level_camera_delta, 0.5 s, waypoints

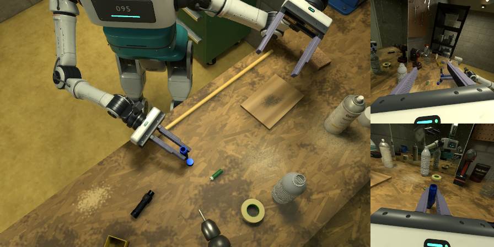R -55 847 303, 80 30 -52, -54 0 -84, 21. L 204 592 459, -55 21 -81, -82 -33 46, 98. Camera 934, -6 90 43, 100 6 0

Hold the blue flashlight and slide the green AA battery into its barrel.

R427503534500500499479 L443608424517520460432
